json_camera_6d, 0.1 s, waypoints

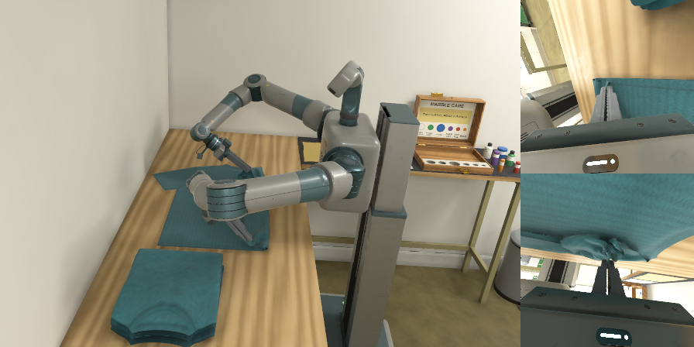R -56 -22 2135, 76 59 28, 1 -44 90, 4. L -45 221 1698, 59 73 35, -80 53 27, 2. Base. Camera 977, 6 -90 -44
{"right": {"position": [-0.056, -0.022, 2.135], "rotation": [-0.650, 0.681, 0.337, 0.010, -0.436, 0.900], "gripper": 0.004}, "left": {"position": [-0.045, 0.221, 1.698], "rotation": [-0.012, 0.439, -0.899, -0.805, 0.529, 0.269], "gripper": 0.002}, "base": [0.000, 0.000, 0.000]}

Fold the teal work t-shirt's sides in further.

{"right": {"position": [-0.068, -0.013, 2.140], "rotation": [-0.640, 0.687, 0.344, 0.010, -0.440, 0.898], "gripper": 0.003}, "left": {"position": [-0.049, 0.226, 1.701], "rotation": [-0.004, 0.432, -0.902, -0.783, 0.559, 0.271], "gripper": 0.000}, "base": [0.000, 0.000, 0.000]}
